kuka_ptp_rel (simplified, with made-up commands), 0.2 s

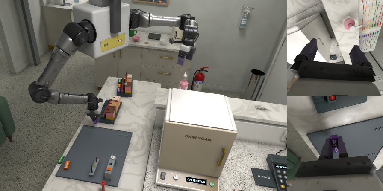R joints -16 41 -64 113 -2 -62 132, 79 -165 91, 8 10 -99, 87 48 11, 19. L joints 87 47 -81 112 91 -97 65, 485 209 560, 0 0 -100, 0 100 0, 94. Torso joints 663. Base. Camera 1034 -961 1134, -48 68 -56, 78 62 7

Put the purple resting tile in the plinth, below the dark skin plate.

R: PTP_REL {A1 -2.84, A2 -4.68, A3 -1.98, A4 -0.55, A5 -6.37, A6 -1.94, A7 2.10}
R: GRIP(10.5)
L: PTP_REL {A1 0.08, A2 -0.01, A3 0.05, A4 0.01, A5 0.11, A6 -0.08, A7 0.03}
SET_torso({t1 -1.0})
